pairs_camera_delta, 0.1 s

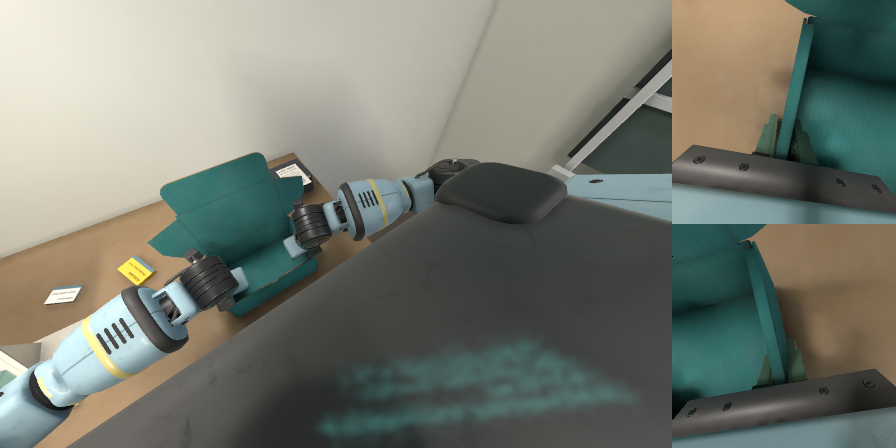R -89 72 652, -19 33 92, 83 -45 33, 9. L -282 176 571, -31 36 88, 82 -36 44, 19. Base. Camera 587, 0 -60 -80

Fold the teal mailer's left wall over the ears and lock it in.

R: position x=+0 y=+8 z=+13 rotation rx=+0.8 ry=-0.1 rz=+0.4 grip=-1 | L: position x=-3 y=+11 z=+14 rotation rx=-1.0 ry=-1.2 rz=+0.9 grip=-2 | base forward=+0 left=+0 turn_left=+0.0
